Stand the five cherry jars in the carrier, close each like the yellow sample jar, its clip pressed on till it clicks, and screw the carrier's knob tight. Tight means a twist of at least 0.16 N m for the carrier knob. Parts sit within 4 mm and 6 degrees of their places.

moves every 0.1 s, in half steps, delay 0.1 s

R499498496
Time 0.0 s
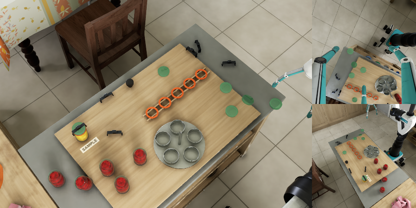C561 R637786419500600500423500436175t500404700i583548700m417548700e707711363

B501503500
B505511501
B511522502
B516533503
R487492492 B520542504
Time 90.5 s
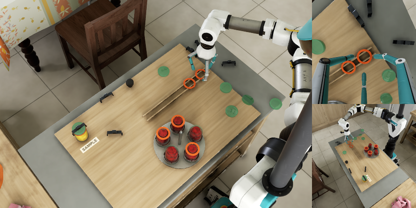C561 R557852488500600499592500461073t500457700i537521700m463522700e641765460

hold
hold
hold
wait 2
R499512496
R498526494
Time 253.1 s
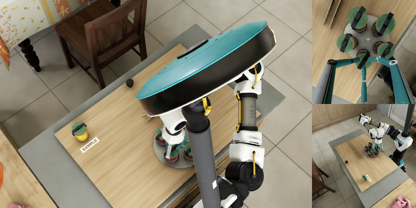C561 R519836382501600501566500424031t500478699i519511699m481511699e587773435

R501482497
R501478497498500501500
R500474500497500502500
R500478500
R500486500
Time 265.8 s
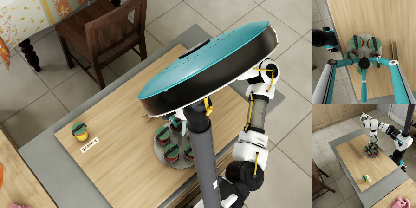C561 R528819398500600500501500600030t500480698i519511699m480511699e602777433

R499522498i473487489m528485488
R501514497
hold
R499500496
hold
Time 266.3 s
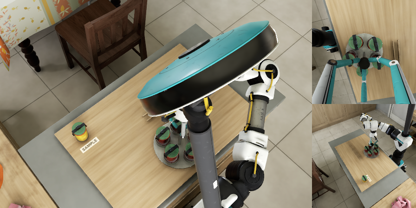C561 R527823398500600500501500600030t500480698i518512699m481511699e603779434

hold
R499498496500512500500
R499498496500528500500
R499498496500566500500
R498498497500602500500
R498498497500628500500e519484489
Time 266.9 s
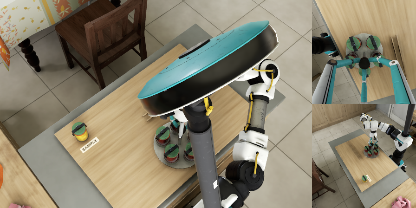C561 R527823398500600500523500597030t500480698i519512699m481512699e603779434

R498498497500638500500
R498498497500642500500
R498498497500644500500e517482489
R499498496500644500500
R499498496500644500500
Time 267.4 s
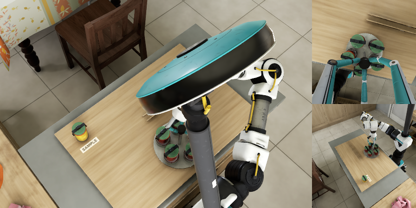C561 R527823398500600500594500534030t500480698i519512699m481512699e605775432

R498498497500644500500e517484489
R499498498500644500500m525484489
R499498496502644499500
R499498496500644500500e517486489
R499498496500644500500
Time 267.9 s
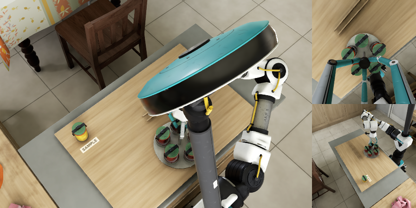C561 R527823398500600500578500437030t500480698i520511699m482512699e607770430

R499498496500644500500i472488489m524483489
R499498496500644500500e518486488
R499498496500646500500
R499498496500646500500
R499498496500644500500e518486488
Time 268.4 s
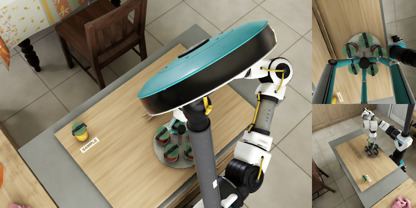C561 R528823399500600500486500401030t500479699i519511699m482511699e610766427

R499498496500644500500
R499498496500636500500
R499498496500598500500
R498498497500556500500
hold
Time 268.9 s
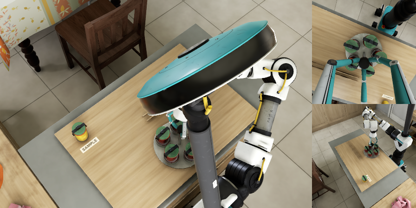C561 R528823398500600500414500449030t500479699i519511699m481511699e611762425

hold
hold
hold
R498496497500496500500t500509498i486494496m513492496
R497496495500484500500t500501500i500500501m500500501
R497496495500446500500t500499500i501500500m499501500e506510506
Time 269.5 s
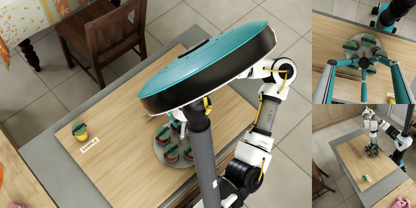C561 R528823398500600500411500454030t500479699i519511699m481511699e611762424

R498498497501404502500t500499500i501501500
R498498497501374502500t500499499i502501499m499502499
R501498497500360500500t500499500i502502500m498502500e500528514
R501498497500356500500t500498500i502501500
R501498497500354500500t500499500
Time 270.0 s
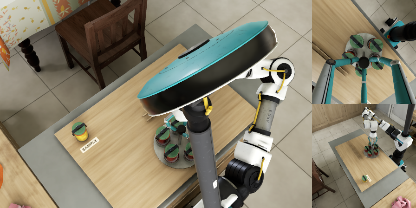C561 R527823398500600500456500410037t500475699i521513699m478512699e610765426

R501498497500354500500t500499500m499500500e496526512
R499498498500354500500t500499500i502501500m498501500
R499498496500354500500t500498500
R499498496500354500500e496526512
R501498497501354502500
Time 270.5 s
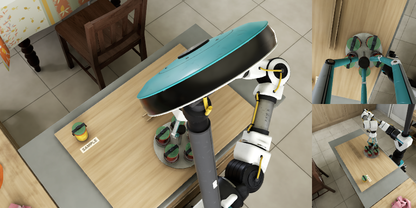C561 R527823398500600499555499417042t500473699i524514699m476514699e608769429

R501498497501352502500e498524508
R501498497500352500500
R499498496500354500500e495524511
R498498497500354500500
R499498496500354500500e497522509
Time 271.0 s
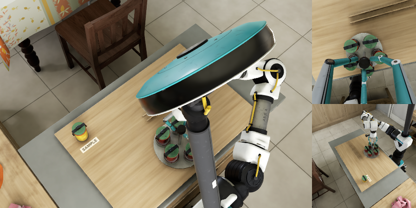C561 R527823398500600500600500506043t500472699i524514699m476514699e606773431

R501498497500354500500
R501498497500354500500
R501498497500354500500e498524511
R499498498500354500500
R501496497500354500500
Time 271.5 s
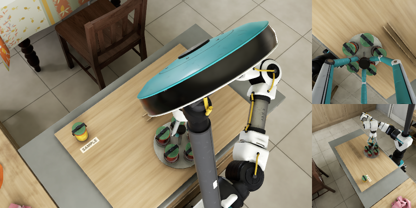C561 R527823398500600500545500589043t500472699i524514699m476514699e604777433

R501496497500354500500e497522507
R499498496500354500500
R499498496500354500500
R498498497500354500500e504510502
R499498498500354500500
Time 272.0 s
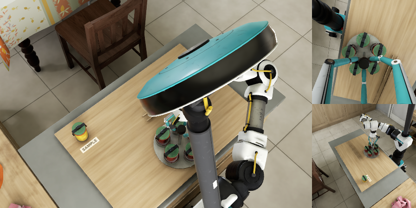C561 R527823398500600500445500584043t500472699i524514699m476514699e601781435

R501496497500354500500e507506500
R501498497500360500500
R499498498500400500500
R499498496500444500500
R499498496
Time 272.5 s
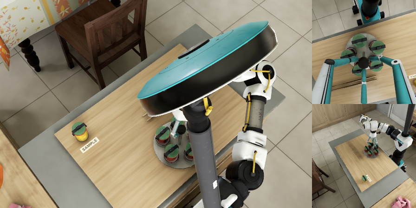C561 R527823398500600500400500502043t500472699i524514699m476514699e601783435

hold
hold
hold
R501498497500502500500t500504500i497498500m504498500
R501498497500506500500
R501498497500510500500t500504500i497498500
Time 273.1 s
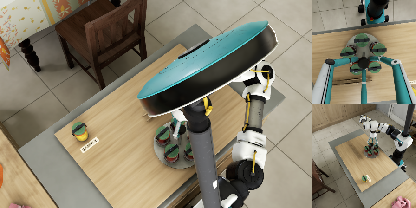C561 R527823398500600500400500492041t500473699i523514699m477513699e600783435

R501498497500522500500t500504500i497498500m503498500
R499498496500558500500t500499500i497498500m503498500
R499498496500598500500t500499500i497498500m499500500e517488493
R499498496502626499500t500504499i497499499m503497499
R501498497502638499500t500513497i488494496m513491496
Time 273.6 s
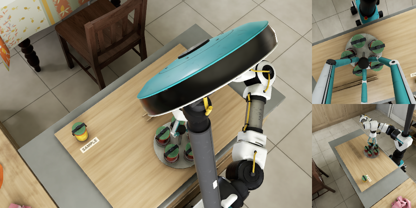C561 R527823398500600499402500521034t500475699i519511699m480513700e601783435

R499498498500642500500t500518494i479489492m522486491e519482492
R499498498500644500500t500513496i482491494m518487493
R501496497501646502500
R501496497501646502500i482492494e519486489
R501496497500646500500
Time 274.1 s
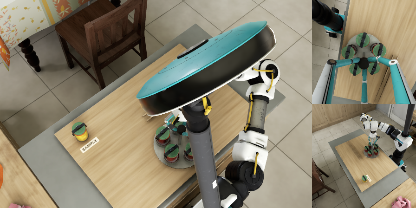C561 R527823398500600500465500594030t500479698i519509699m481513699e603778433

R501498497500646500500e519484489
R499498496500644500500t500513496i480492493m518486493
R499496496500644500500t500515495i478491492m521485492e517482489
R499496496500644500500t500517495i475489491m523483491
R501496494500646500500t500518494i474488490m525482489
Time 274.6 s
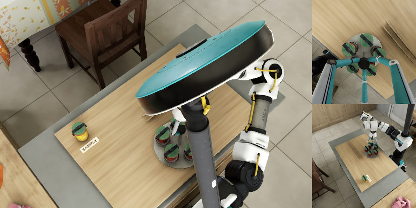C561 R527823398500600500563500578030t500479698i519509698m481513699e606774431

R501498494500646500500e516482487
R501498494500646500500m524482490
R500496493500644500500
R498496494500644500500e512484489
R498496494500644500500i473490490
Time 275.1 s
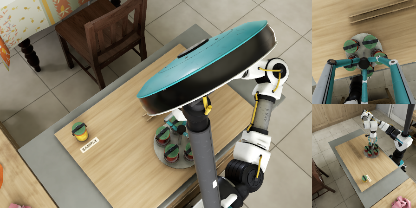C561 R528824399500600500599500486030t500479698i519509699m482513699e608770429

R498496494500646500500
R498498494500646500500e516484487
R498498494500646500500
R497496495500644500500
R497496495500644500500i472491490m523482490
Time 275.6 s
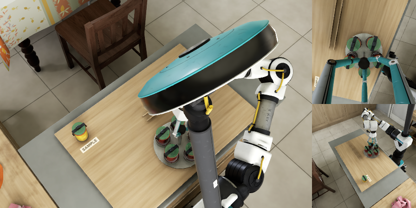C561 R528824398500600500538500408030t500479698i519509698m482513699e610766427

R497496495500644500500e508500497
R497498495500646500500
R497498495500646500500
R495496496500638500500e512488489
R496496498500598500500
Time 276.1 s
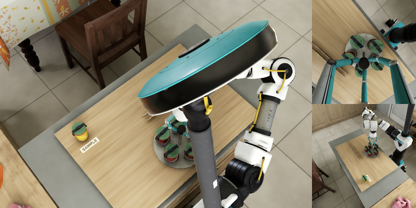C561 R528824398500600500440500420030t500479698i518509698m481512699e611763425

R496496498500554500500
hold
hold
R496496498501502502500
hold
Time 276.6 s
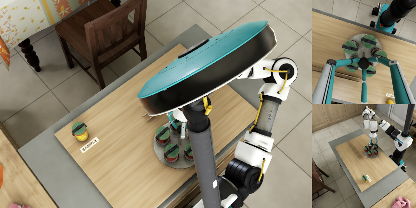C561 R528824398500600499412500453030t500478698i518509698m481512699e611761424

Rm525484490
hold
R496496498500498500500t500510498i486495496m513492496
R496496498500494500500t500499500i499500500m500499500
R496498498500468500500i501500500m499500500
R498498497500424500500t500499500i501501500m499501500
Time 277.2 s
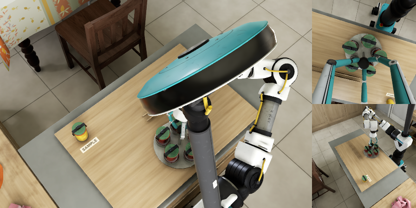C561 R528824398500600499412500453032t500477699i519509699m480512699e612761424

R499498498501386502500t500499500i501501500m499502500e501524512
R499498498501364502500t500499500i502501500m498502500
R501498497501358502500
R501498497502356499500t500499499e494524513
R501498497502354499500
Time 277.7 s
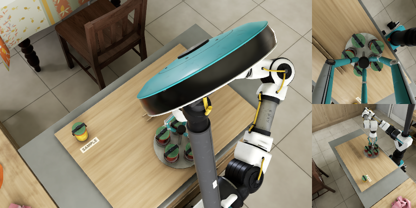C561 R527823398499600499466499406038t500474699i522511699m478514699e610765426

R499498496502354499500t500501500m499500500
R499498496500354500500t500500501i502501500e496526512
R499498498500354500500
R499498498500354500500i501501500
R501496497500354500500t500499500i501501500m499500500e499528513
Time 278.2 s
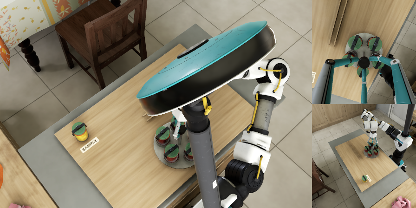C561 R527824398500600500564500423040t500474699i523512699m477514699e608769429

R501498497500354500500i501502500
R501498497500352500500t500499500e499524510
R499498496500352500500
R499498496500354500500e498520508
R499498496500354500500
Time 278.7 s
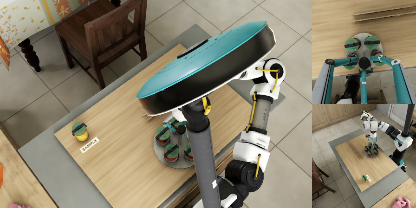C561 R527824398500600500598500517043t500473699i525514699m476514699e606773431

R501498497500354500500t500499500
R501498497500354500500e498524508
R499498498500354500500
R499498498500354500500
R501496497500354500500e496524508
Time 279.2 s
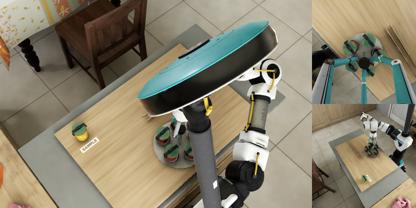C561 R527824398500600500535500594044t500472699i525514699m476514699e604777433

R501498497500354500500
R499498496500354500500
R499498496500354500500e494522506
R501498497500354500500e506510501
R501498497500354500500e509504499
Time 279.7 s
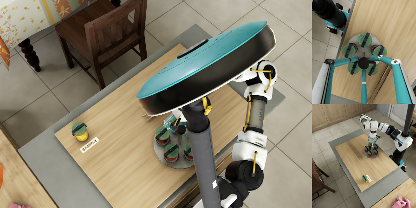C561 R527824398500600500436500577044t500472699i525514699m476514699e601782435

R501498497500354500500
R498498497500378500500
R498496497500422500500
hold
hold
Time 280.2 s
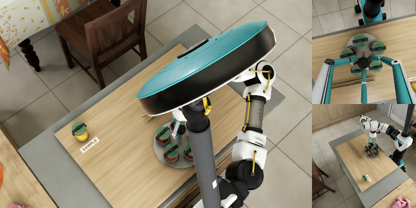C561 R527824398500600500400500497044t500472699i525514699m476514699e601784435

R501498497
hold
Rt500502500i498499500m502498500
R499498496500502500500t500504500i496498500m504497500
R499498496500504500500
R499498496500510500500t500504500i496498500m504498500
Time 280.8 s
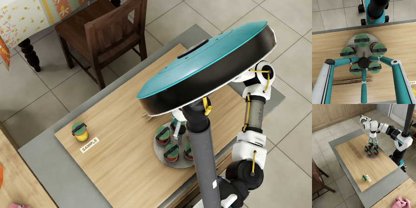C561 R527824398500600500400500492039t500474699i523513699m478512699e600784436

R501498497500522500500t500504500i496498500m501500500
R501498497500558500500t500499500e516492494
R501498497502598499500t500499500i500500501m501499500
R498498497502626499500t500508498i491495497m511493497e519482492
R499498498500640500500t500515496i481490493m519488493
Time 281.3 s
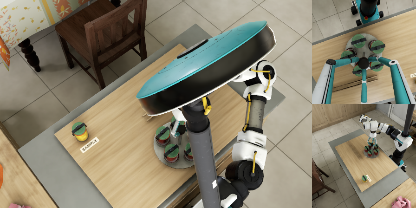C561 R527824398500600500402500520035t500475699i520511700m479513700e601782435

R501498497500644500500t500517495i479489492m521486492
R501498497500644500500e521484491
R499498496500644500500i479490492m521485491
R499496496501646502500i478490492m521484491
R499498496501646502500t500516495i477490492m522483491
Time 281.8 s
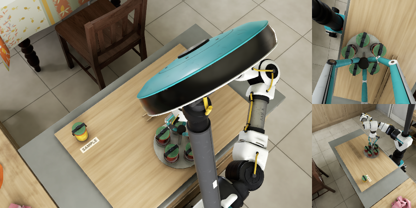C561 R527824398500600500464500593030t500478698i518509699m482513699e604778433

R499498496500646500500t500517494i474488490m524482489e518486491
R499496496500646500500t500518494m525481489
R499496496500646500500i474487490e518480488
R499496496500644500500
R499496496500644500500e519484489
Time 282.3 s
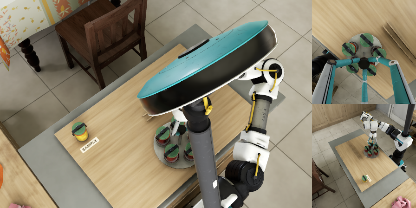C561 R527824398500600500563500578030t500479698i518510699m482513699e606774432

R499498496500644500500
R499498496500646500500e517484489
R498498494500646500500i473488490
R498498494500646500500
R498498494500646500500e516482487
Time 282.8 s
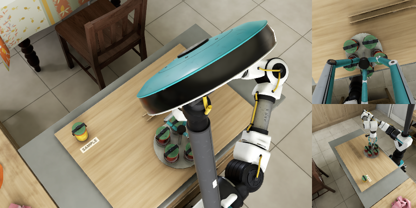C561 R527824399500600500599500486030t500479698i519510699m482513699e608770429

R498496494500644500500
R498496494500644500500i473489490
R498498494500644500500e514486488
R497498495500646500500
R497498495500646500500e508496494
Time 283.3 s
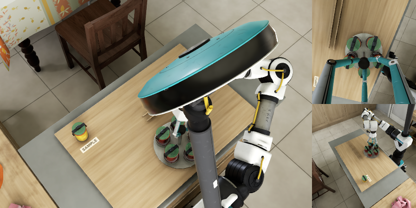C561 R528824398500600500539499408030t500479698i519509699m482513699e610766427

R497498495500646500500i472490489m524481489
R497498495500646500500
R497496495500646500500
R498496497502638499500
R496496498502598499500i473491490
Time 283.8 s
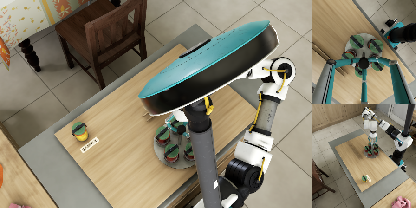C561 R528824398500600499440500420030t500478698i518509699m482512699e611763425

R498498497500554500500
R498496497501522502500
hold
hold
hold
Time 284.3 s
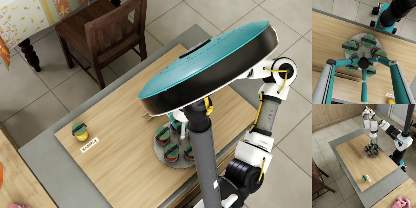C561 R528824398500600500412500453030t500478698i518510699m481512699e611762424

hold
R499498498500496500500t500510498i486495496m513491496
R499498498500486500500t500499500i500500501m500500501e506504498
R499498498500448500500i501500500m499500500
R498498497500410500500t500499500i501501500m499501500
R499498498500380500500t500499499i501501499m499501499e496524512
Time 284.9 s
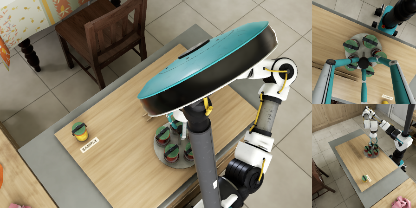C561 R527824398500600500420500440034t500476699i519511699m479512700e611762424

R499498498500368500500t500498500i502501500m498502500
R499498498500362500500m498501500
R501498497500362500500t500499500i501500500e496526512
R501498497500362500500t500501500
R499496496501362502500
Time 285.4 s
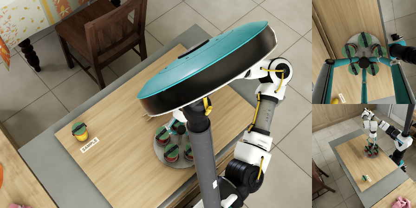C561 R527824398500600499502499400039t500474698i521512699m478514700e610766427

R499496496501362502500e497522509
R501498497500360500500
R501498497502360499500
R499498498500362500500e495524511
R499498498500362500500
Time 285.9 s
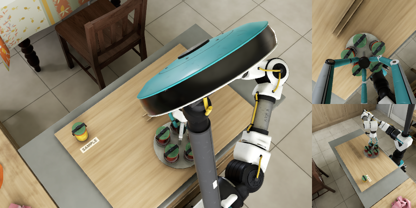C561 R527824398500600500585500447038t500475698i522512699m478514700e608770429

R499498496500362500500
R499498496501360502500e498524508
R499498496500360500500
R501498497500362500500e499518506
R501498497500362500500
